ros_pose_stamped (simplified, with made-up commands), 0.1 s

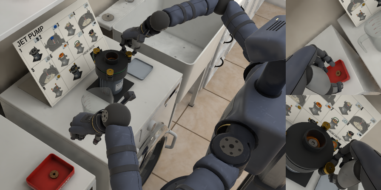R 582 -131 177, 0 0 -100, 100 0 0, 7, tips 7 31 123, 17 62 125, 7 44 71, -10 41 63, -22 40 57. L 462 319 217, 0 0 -100, -100 0 0, 25, tips 14 -19 125, 15 -74 125, 7 -43 74, -10 -40 66, -22 -39 60. Base. Camera 118 760 1059, 26 -61 -75, -86 -49 11
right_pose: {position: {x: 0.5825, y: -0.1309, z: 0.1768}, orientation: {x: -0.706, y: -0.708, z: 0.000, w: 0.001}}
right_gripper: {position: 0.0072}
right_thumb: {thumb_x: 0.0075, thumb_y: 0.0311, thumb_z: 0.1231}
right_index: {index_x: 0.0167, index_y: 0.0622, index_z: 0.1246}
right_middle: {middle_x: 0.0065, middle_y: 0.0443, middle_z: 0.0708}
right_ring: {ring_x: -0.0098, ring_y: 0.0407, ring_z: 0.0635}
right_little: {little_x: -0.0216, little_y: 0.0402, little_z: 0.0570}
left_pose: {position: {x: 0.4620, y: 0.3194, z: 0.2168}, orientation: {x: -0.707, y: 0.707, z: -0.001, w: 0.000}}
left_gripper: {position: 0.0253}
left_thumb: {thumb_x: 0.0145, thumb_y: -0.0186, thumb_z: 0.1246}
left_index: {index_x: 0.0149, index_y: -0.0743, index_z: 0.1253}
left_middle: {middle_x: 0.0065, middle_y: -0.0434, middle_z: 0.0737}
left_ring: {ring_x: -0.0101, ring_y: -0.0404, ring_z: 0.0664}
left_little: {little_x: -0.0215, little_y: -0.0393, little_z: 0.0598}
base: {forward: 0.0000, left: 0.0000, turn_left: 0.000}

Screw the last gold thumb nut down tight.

right_pose: {position: {x: 0.5812, y: -0.1266, z: 0.1777}, orientation: {x: -0.706, y: -0.708, z: 0.000, w: 0.001}}
right_gripper: {position: 0.0182}
right_thumb: {thumb_x: 0.0165, thumb_y: 0.0221, thumb_z: 0.1241}
right_index: {index_x: 0.0137, index_y: 0.0702, index_z: 0.1246}
right_middle: {middle_x: 0.0065, middle_y: 0.0443, middle_z: 0.0700}
right_ring: {ring_x: -0.0098, ring_y: 0.0406, ring_z: 0.0626}
right_little: {little_x: -0.0214, little_y: 0.0402, little_z: 0.0571}
left_pose: {position: {x: 0.4617, y: 0.3215, z: 0.2162}, orientation: {x: -0.707, y: 0.707, z: -0.002, w: -0.001}}
left_gripper: {position: 0.0258}
left_thumb: {thumb_x: 0.0146, thumb_y: -0.0186, thumb_z: 0.1247}
left_middle: {middle_x: 0.0065, middle_y: -0.0435, middle_z: 0.0739}
left_ring: {ring_x: -0.0101, ring_y: -0.0406, ring_z: 0.0664}
left_little: {little_x: -0.0213, little_y: -0.0393, little_z: 0.0598}
